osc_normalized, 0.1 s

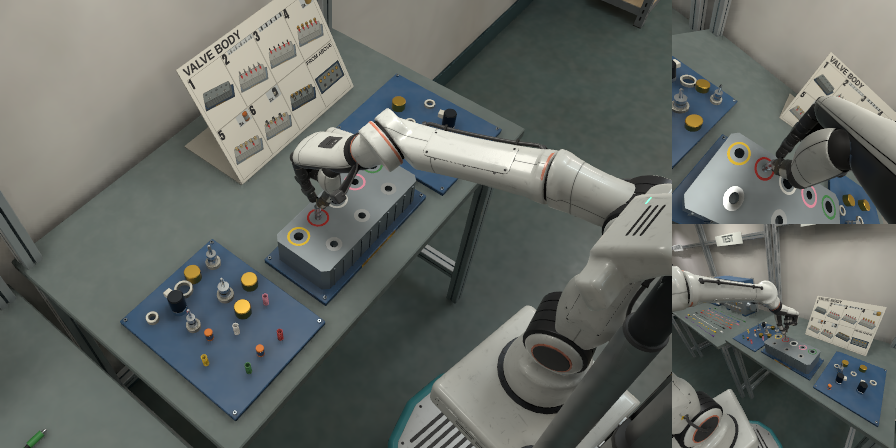R 565 164 139, 5 0 -100, 98 20 4, 0, tips 22 55 176, 23 77 178, 9 64 89, -14 61 80, -31 60 72. Base. Camera -111 679 1224, 45 -38 -81, -64 -77 0

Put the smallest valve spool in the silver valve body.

[-0.001, 0.000, -0.013, 0.000, 0.000, 0.000, 1.00, 0.000, 0.000, 0.000, 0.000, 0.000, 0.000, 0.000, 0.000, 0.000, 0.000, 0.000, 0.000, 0.000, 0.000, 0.000, 0.000, 0.000, 0.000]
